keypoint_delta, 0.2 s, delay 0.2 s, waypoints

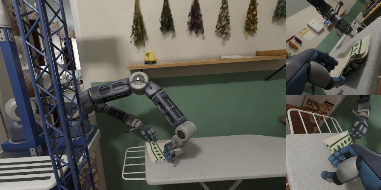R 104 526 700, -3 100 -9, -47 7 88, 27, tips 12 20 104, 18 59 105, 3 59 105, -10 60 102. L 15 547 950, 43 83 -35, -64 55 53, 30, tips 12 -18 105, 18 -61 105, 3 -61 105, -11 -61 103. Camera 1470, -2 24 97, 100 7 0

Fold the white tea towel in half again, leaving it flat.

R500500500502500496498500504t500500500i500500500m500500500r500501500 L498480483497503502503498497t500500500i500500501m500500500r500500500
